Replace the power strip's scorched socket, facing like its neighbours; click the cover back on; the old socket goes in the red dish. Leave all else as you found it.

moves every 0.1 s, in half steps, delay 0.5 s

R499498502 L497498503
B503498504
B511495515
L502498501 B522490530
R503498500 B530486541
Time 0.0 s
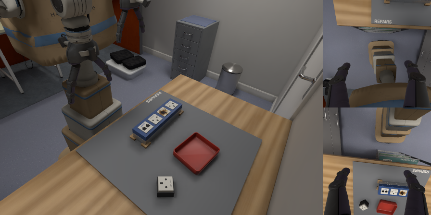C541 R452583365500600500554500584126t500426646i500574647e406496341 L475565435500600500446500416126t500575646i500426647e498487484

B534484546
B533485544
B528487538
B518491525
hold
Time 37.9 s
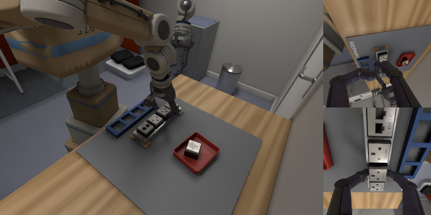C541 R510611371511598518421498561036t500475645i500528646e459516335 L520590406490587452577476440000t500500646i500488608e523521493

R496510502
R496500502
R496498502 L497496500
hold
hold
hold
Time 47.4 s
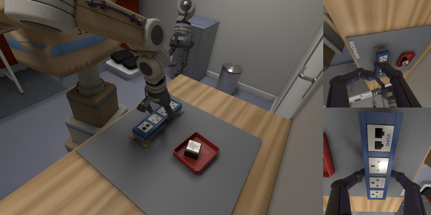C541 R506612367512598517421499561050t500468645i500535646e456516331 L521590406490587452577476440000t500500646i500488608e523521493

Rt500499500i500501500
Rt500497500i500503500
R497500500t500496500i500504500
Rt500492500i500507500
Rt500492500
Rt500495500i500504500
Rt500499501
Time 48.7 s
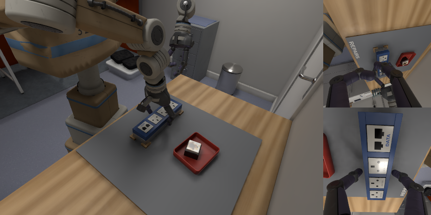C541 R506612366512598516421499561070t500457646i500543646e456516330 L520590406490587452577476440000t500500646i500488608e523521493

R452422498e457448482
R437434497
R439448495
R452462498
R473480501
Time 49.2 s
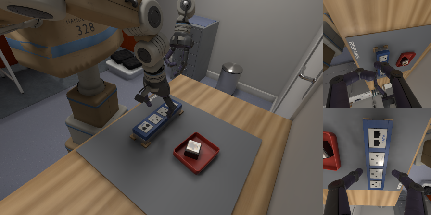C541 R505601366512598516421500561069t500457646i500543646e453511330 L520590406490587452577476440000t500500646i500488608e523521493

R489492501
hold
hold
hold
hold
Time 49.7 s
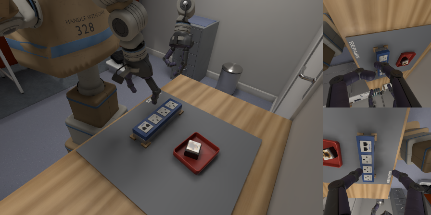C541 R492587366513598516421500561069t500457646i500543646e441500324 L520590406490587452577476440000t500500646i500488608e523521493

hold
hold
hold
hold
hold
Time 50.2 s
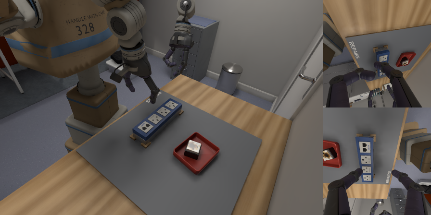C541 R491587365512598516421499561069t500457646i500543646e440500323 L520590406490587452577476440000t500500646i500488608e523521493

hold
hold
hold
hold
hold
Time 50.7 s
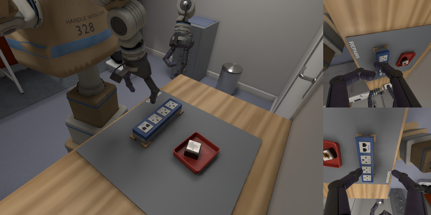C541 R491587365512598516421499561069t500457646i500543646e440500323 L520590406490587452577476440000t500500646i500488608e523521493

done
